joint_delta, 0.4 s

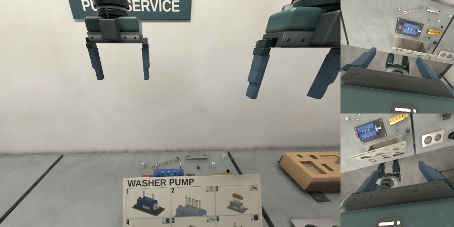R joints 158 40 -121 95 -41 105 -133, 357 -216 544, 0 0 -100, 0 -100 0, 110. L joints 147 12 -129 62 -33 102 -144, 472 121 553, 0 0 -100, 0 -100 0, 110. Torso joints 479. Base. Head 0 27. Camera 122 0 617, 89 0 -45, -1 -100 0

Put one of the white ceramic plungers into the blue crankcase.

R503502500503501500502500 L503501501504501499502500 B560478510
